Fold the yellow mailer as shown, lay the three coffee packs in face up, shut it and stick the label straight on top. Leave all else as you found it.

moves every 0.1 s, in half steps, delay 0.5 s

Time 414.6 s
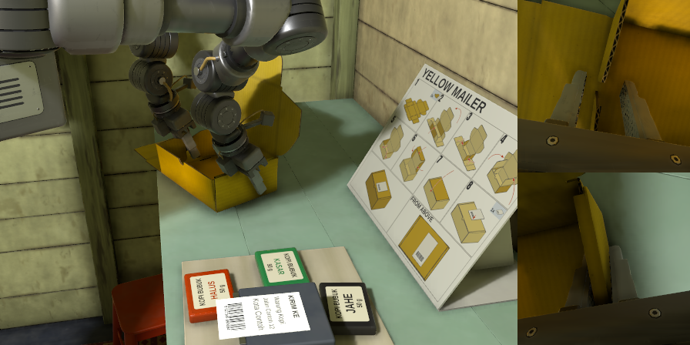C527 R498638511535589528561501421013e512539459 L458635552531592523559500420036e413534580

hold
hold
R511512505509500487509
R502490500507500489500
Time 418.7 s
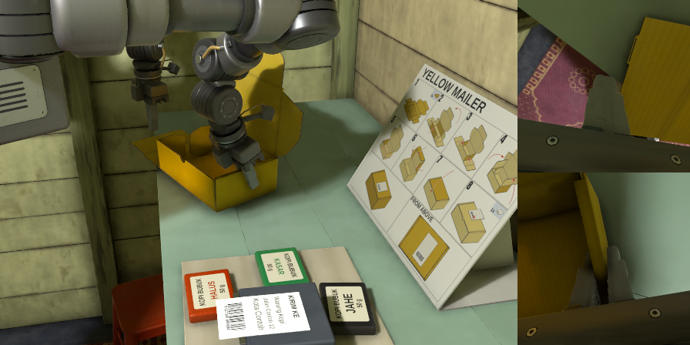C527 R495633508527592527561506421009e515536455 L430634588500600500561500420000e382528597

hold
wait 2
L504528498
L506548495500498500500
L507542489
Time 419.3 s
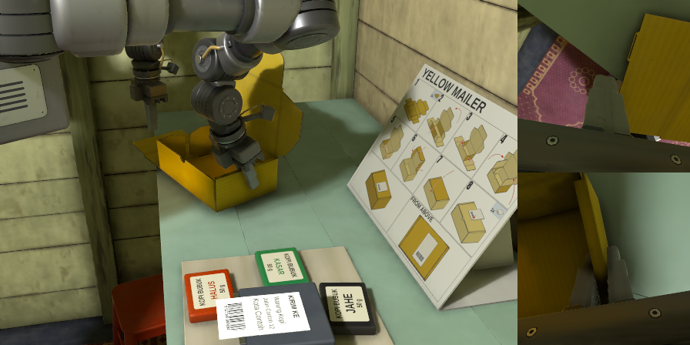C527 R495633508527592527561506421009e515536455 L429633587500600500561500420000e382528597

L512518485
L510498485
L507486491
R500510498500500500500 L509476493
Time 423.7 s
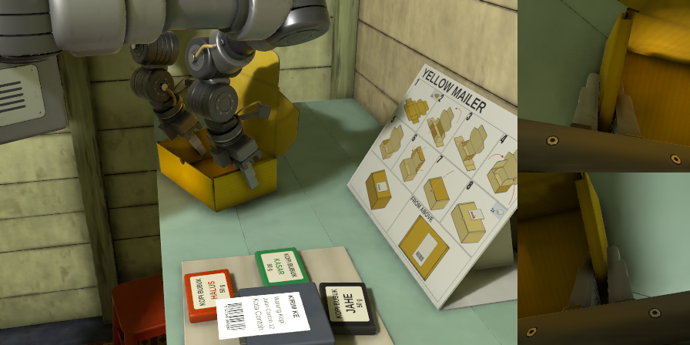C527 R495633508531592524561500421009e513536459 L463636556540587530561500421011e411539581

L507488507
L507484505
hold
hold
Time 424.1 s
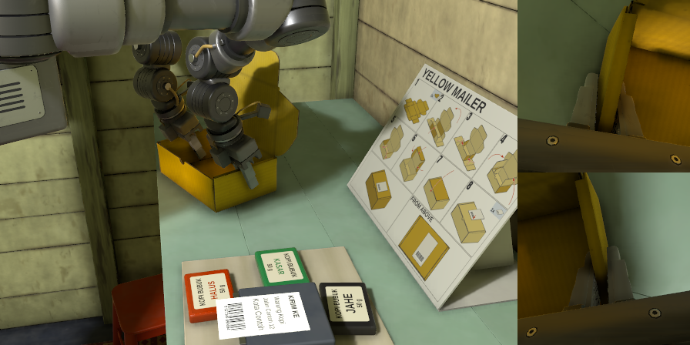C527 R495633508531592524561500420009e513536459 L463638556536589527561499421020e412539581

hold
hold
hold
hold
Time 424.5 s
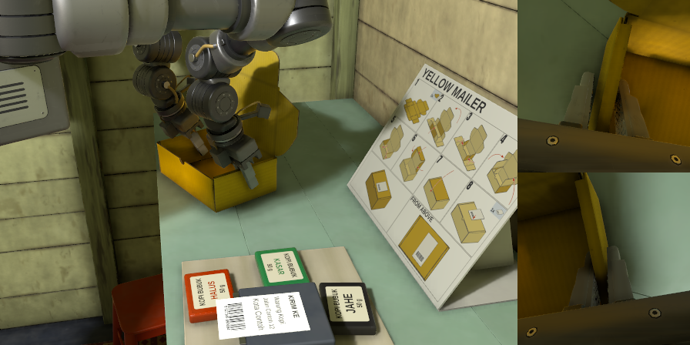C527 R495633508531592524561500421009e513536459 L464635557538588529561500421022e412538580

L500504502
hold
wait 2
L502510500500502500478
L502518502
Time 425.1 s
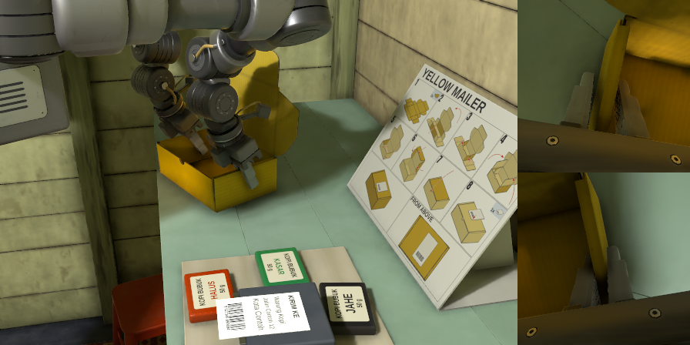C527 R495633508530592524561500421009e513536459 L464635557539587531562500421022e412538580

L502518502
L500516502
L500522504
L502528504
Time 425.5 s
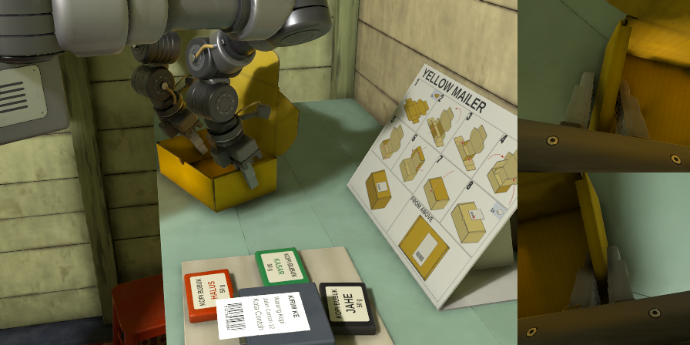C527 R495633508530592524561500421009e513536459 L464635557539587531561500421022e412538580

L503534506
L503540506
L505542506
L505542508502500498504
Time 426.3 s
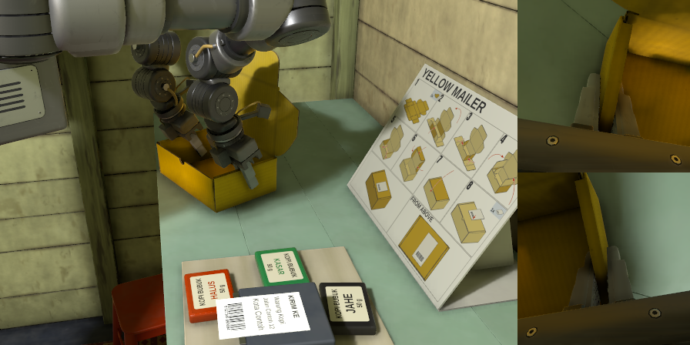C527 R495633508530592524561500421009e513536459 L464637557539587529561500421009e411539581

L509538511505498491504
L509538511507500491500
L511536513
L514538515
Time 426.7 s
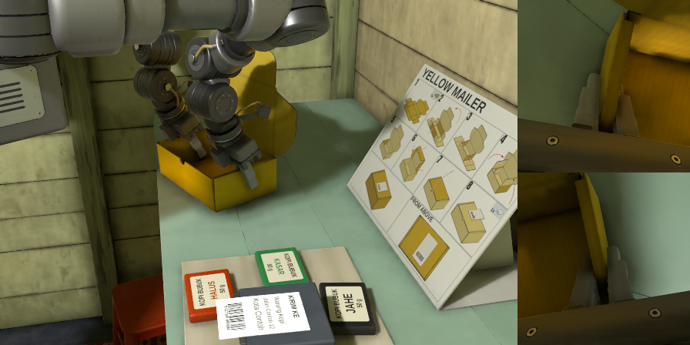C527 R494633508531592524561500421009e513536459 L463637556536589528561500420009e412540581

L514538515
L514540515
hold
hold
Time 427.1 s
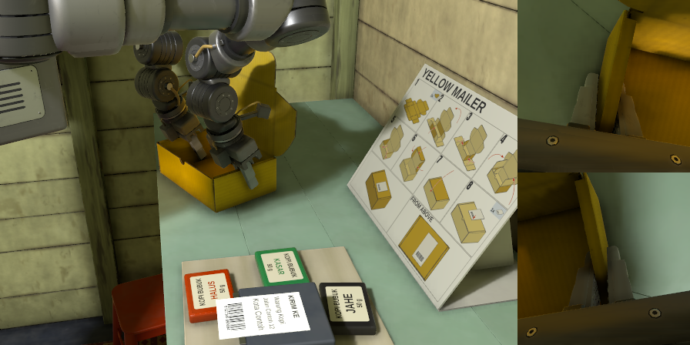C527 R494633508531592524561500421009e513536459 L463638556535590527561500421013e411540581

L509510511511498487509
L507484507e508484497
L506480503e508482497
hold
hold
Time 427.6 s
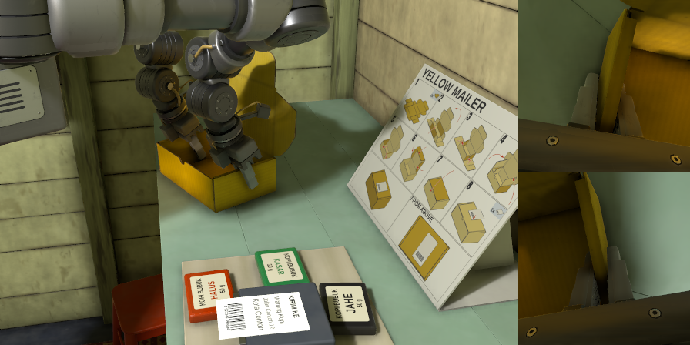C527 R494633508531592524561500420009e513536459 L463638556534590526561500420013e411540581

hold
hold
hold
hold
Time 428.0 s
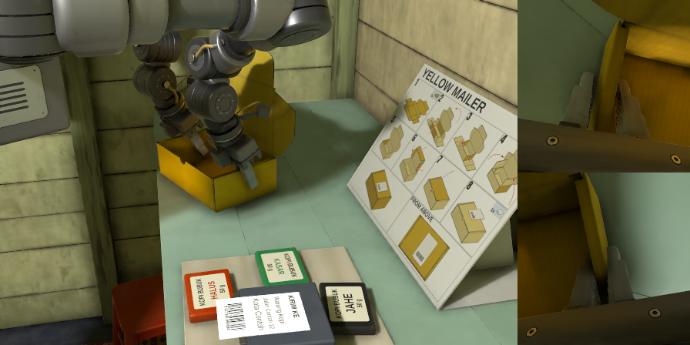C527 R494633508531592524561500421009e513536459 L464635557538588529561500421022e412537580

B500500496
B500500483
B500500464
L504502498 B500500447
R505510489 L506502495 B500500437
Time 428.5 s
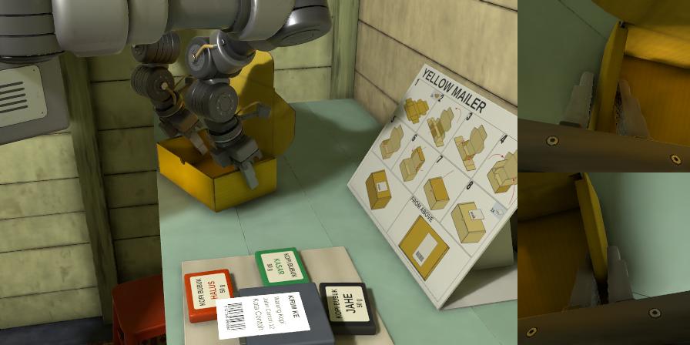C527 R495633508530592524561500421009e513536459 L464635557539587531561500421022e412538580

L506502495 B500500433
R503510494 B500500436
L500504500500502500500 B500500445
B500500460
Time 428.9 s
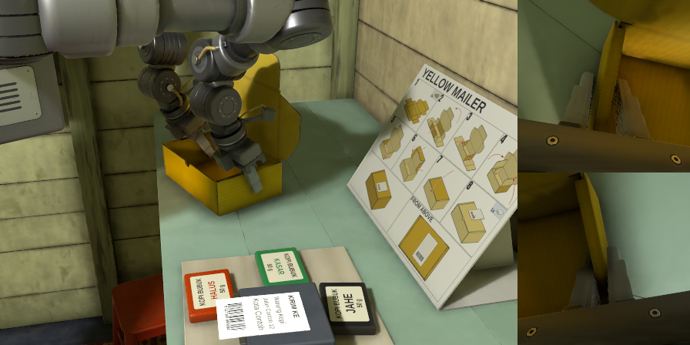C527 R498633501532592522556500417009e513536453 L471635552542587528556500417022e419538579

L498504502500500500500 B500500477
R500510498 L498504504
R500510500 L498504504
hold
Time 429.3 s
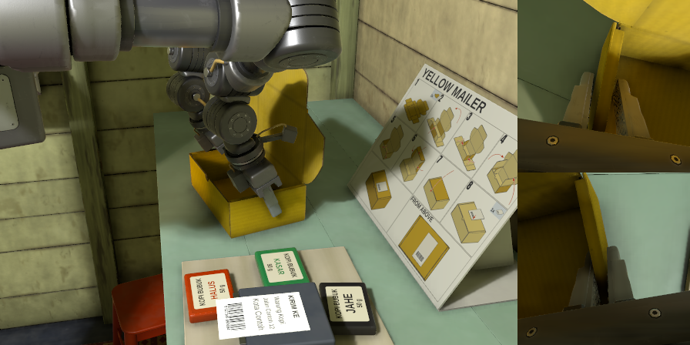C527 R507633477535592516539501408009e513536427 L490635532546587520539500408022e443538569

hold
hold
R502504500500500500500
hold
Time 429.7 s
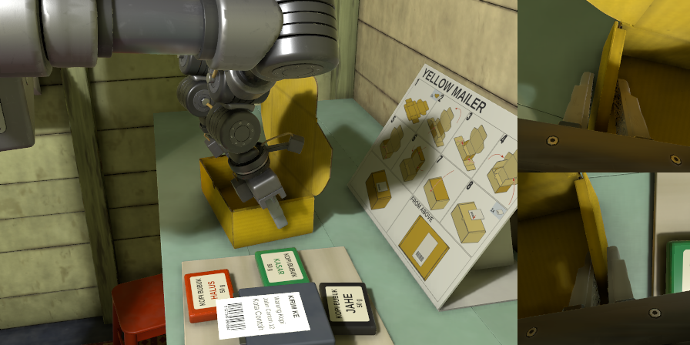C527 R509633469536592514534501406009e511536417 L495635525547587517533500406022e453538564

hold
hold
hold
R500504500500500500535 L500502500500500500522
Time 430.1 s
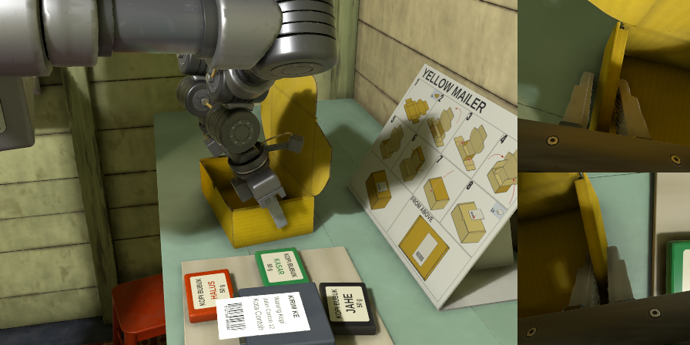C527 R509633470536592513534500406009e511536418 L494635526547587517533500406022e453538564

R500504498
hold
hold
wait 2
L498498498
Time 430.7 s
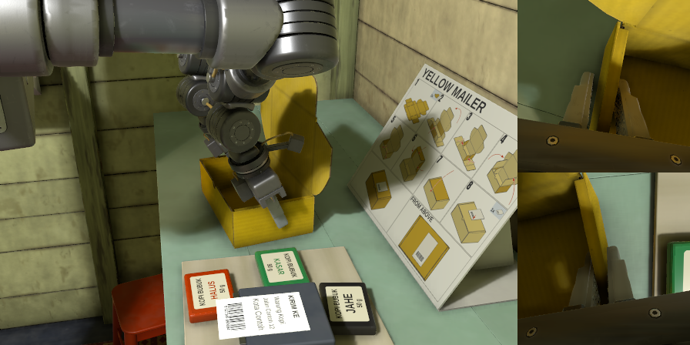C527 R509633470536592513534500406009e511536417 L494635526547587517533500406022e453538564

L487480495
R498496500 L477456490
R490478497 L463430488500498500500
R481454492 L453418493496492500500
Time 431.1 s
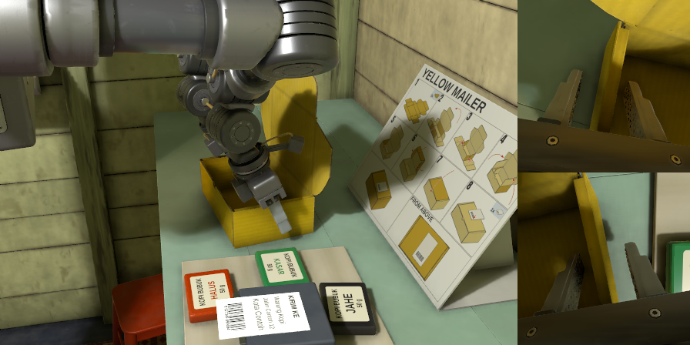C527 R509634469536592513534500406044e511536417 L494635526547587517533500406044e453538564

R470428487500502500500 L452422507492478503500e506422495
R468420483500508502540e498418514 L458438521488468503500e496426502
R478438480502520504540e495424513 L467454530487462505500e490432505
R489464475503532508540e495438507 L475466533487462505500e485434510
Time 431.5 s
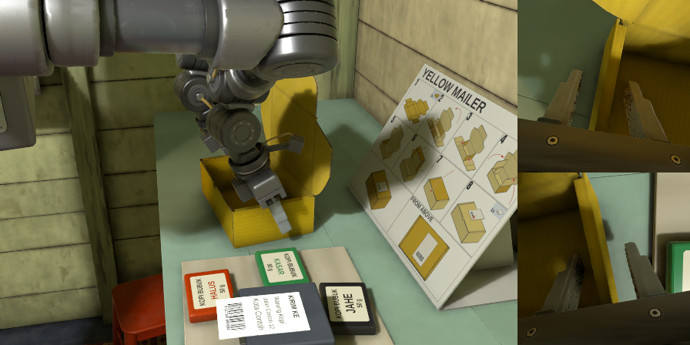C527 R509633469536592513534500406044e511536417 L492631525547587517533500406044e453535564

R497484476503538510533e496454500 L483476532487462505500e481446514
R503492476505538510500e499466492 L487478530486462503500
R504500477505536510500 L489478527486464503500
R504502479505536508500 L495474525486464503500
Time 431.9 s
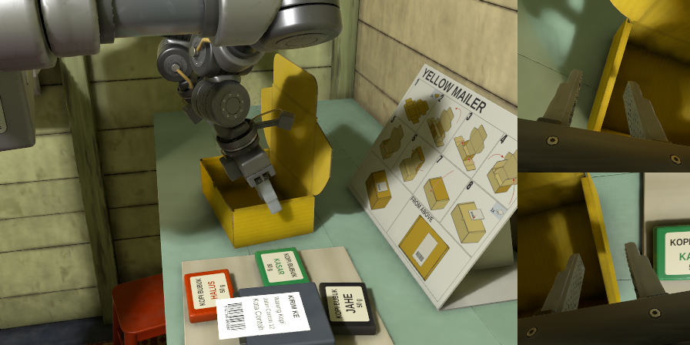C527 R504620467536592513532501405046e511525419 L483615526544588518545495411044e453521564

R504504479505538508500 L500474520487464505500
R506504479505538510500 L506474515486462503500
R508504479505536510500 L511474511486462503500
R506504479505536508500 L517472504486464503500
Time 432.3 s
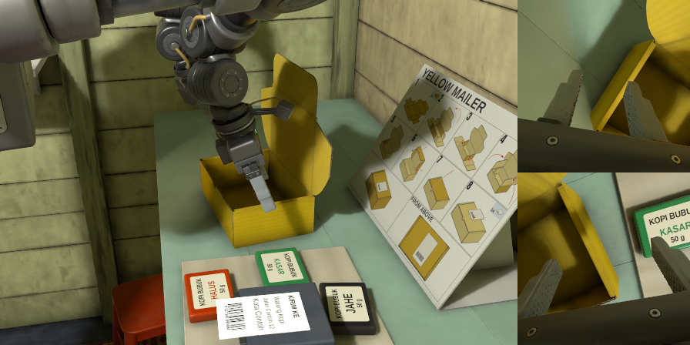C527 R502615462533594507508505400094e510516419 L479608532536591520568489427044e450511568

R506504479505536508500 L520470502486464503500
R506504479505536510500 L522470500486464503500
R506504479503538510500 L526470499486464503500
R504506479503538510500 L530470497486464503500e497474492
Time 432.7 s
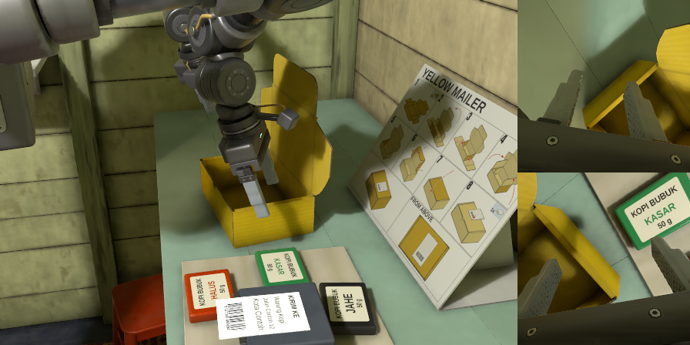C527 R503615458529596502480508402094e512516415 L478603537528594519585485449044e445506572

R504506481505536508500 L530470495486462503500
R504504481505536508500 L528470495486462503500
R506502479505536508500 L528470495486464503500
R506504479505538510500e504496465 L530470497486464503500e499472488
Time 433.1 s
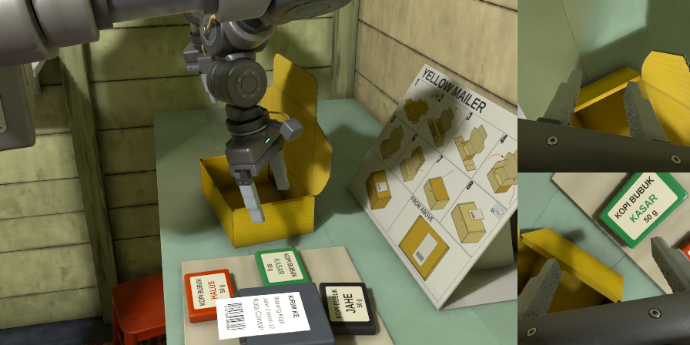C527 R505615454523597499455510411094e513517409 L482596537521596516595483474044e443502573

R506504479505538510500 L528472497486468503500e498466484
R506504479505536508500 L524474495488472503500
R506504479505536508500 L516482496492478503500
R506504477505536508500 L510488499496486500500
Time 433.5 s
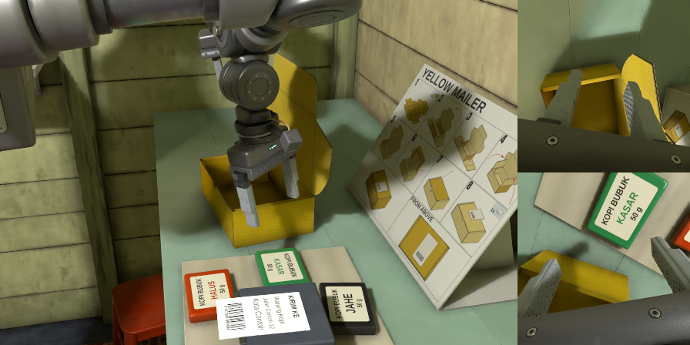C527 R506616450517599497433509426094e514518404 L488589536515598511599485502044e443498571

R506504479505536510500 L504496500498494500500
R504504479505534508500
R504504483505526506500
R503504488502518504500 L500502500
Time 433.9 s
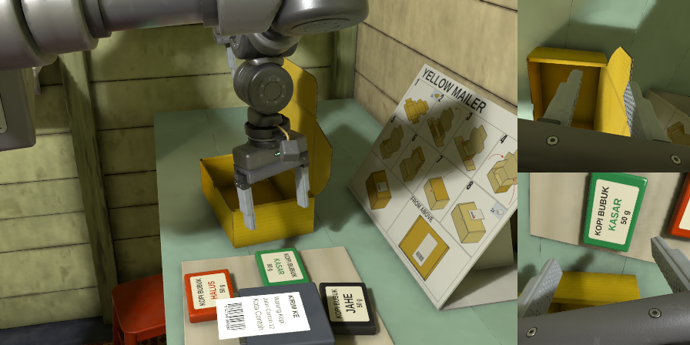C527 R507616445509599497415506447094e515519397 L494583536510599505596489527044e443494569

R503502492502514504500
R501502494500512502500
R500502496500506502500
hold
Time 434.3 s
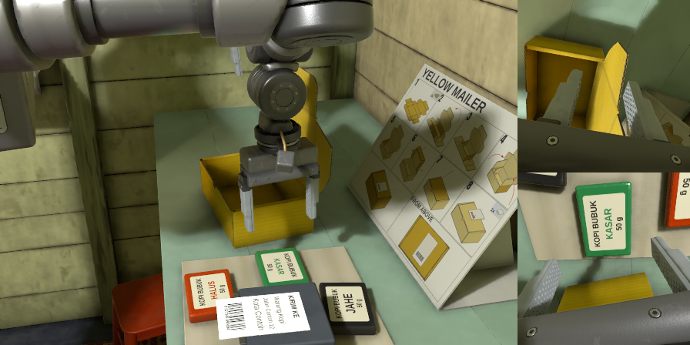C527 R508616441503600499404502471094e515521389 L495581535509600503594490533044e443494568

R500502500
hold
hold
R500520500
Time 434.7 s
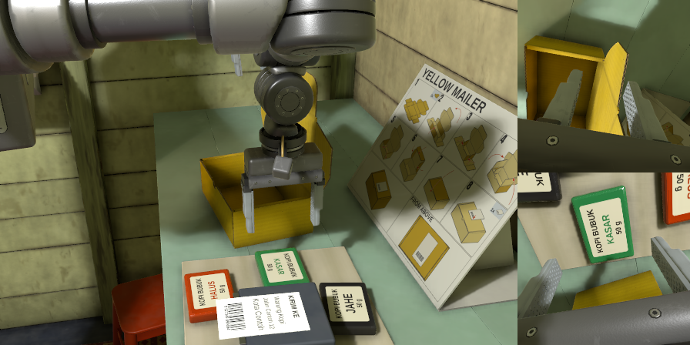C527 R509616439500600500402500482094e515522385 L495581535509599503594490533044e443494568

R498542502
R498566502e501538514
R500576502e500544516
R500572500e499540508
R498558500
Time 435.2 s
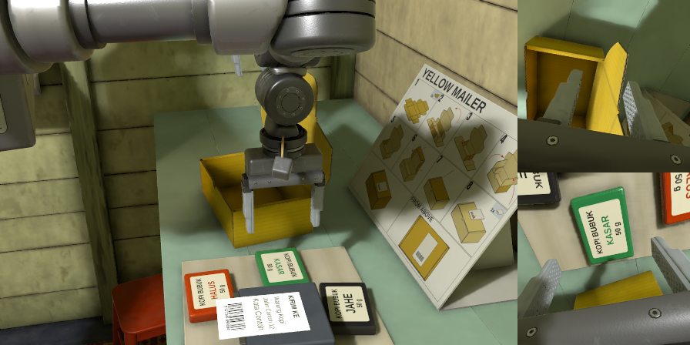C527 R508616439500600500402500483094e515522385 L495581535509599503594490533044e443494568

R498546500
R500538500
R500524500
hold
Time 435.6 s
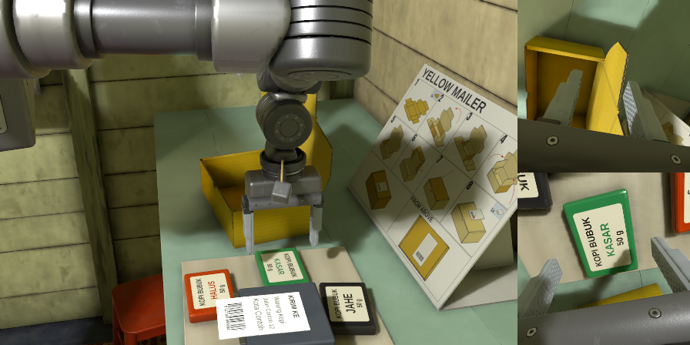C527 R508628439500600500402500483094e515530387 L495581535509599503594490533044e443494568

hold
R500502500500500500468
hold
hold
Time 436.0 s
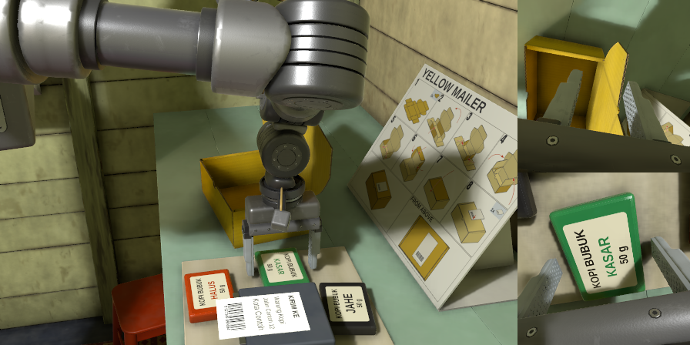C527 R508638439500600500402500483094e515537388 L495581535509599503594490533044e443493569

hold
hold
hold
R500500500500500500494
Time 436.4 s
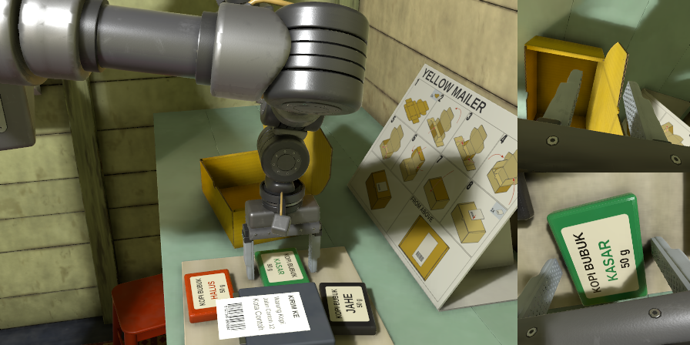C527 R508639439500600500402500482091e515538388 L495581535509599503594490533044e443493569

R500498500
R500494500
R500486498
R500474498
R500456500
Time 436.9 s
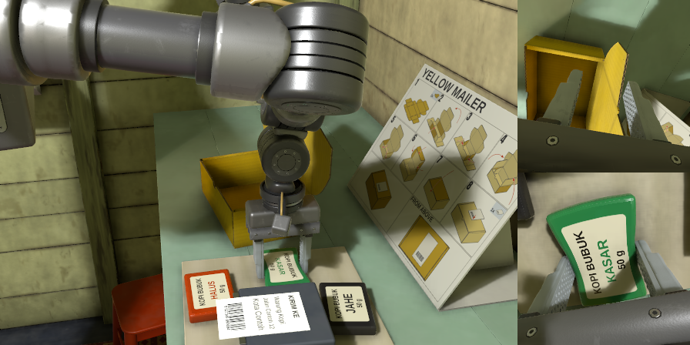C527 R508639439500600500402500482063e515538389 L495581535509599503594490533044e443493569

R500444502
R498460500
hold
R500500500
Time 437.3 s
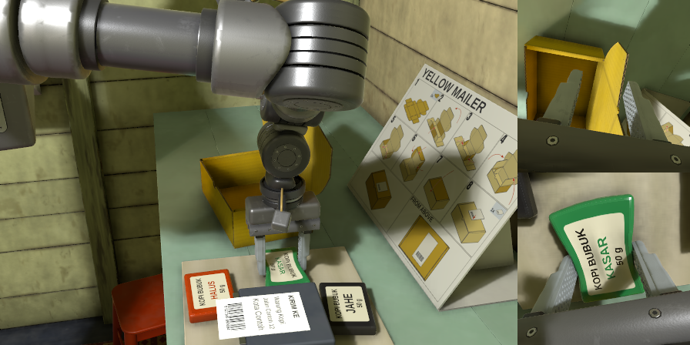C527 R508637439500600500402500482057e515536388 L495581535509599503594490533044e443493569

hold
hold
hold
hold
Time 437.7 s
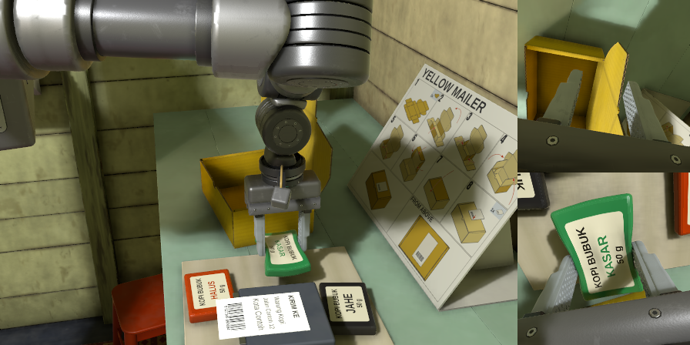C527 R508628439500600500402500482057e515530386 L495581535510599503594490533044e443493569

hold
hold
R498480500500500500497
R498454504
R494434519502498498500e499444510
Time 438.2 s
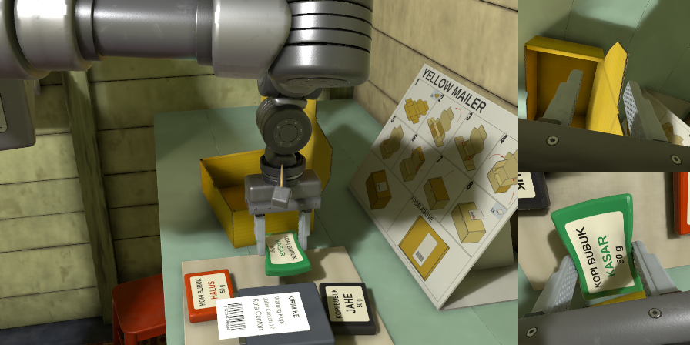C527 R508628439500600500402500482057e515530387 L495581535509599503594490533044e443493569

R490430537
R481452568500494496500
R476480593501492494500
R473498605501490492500
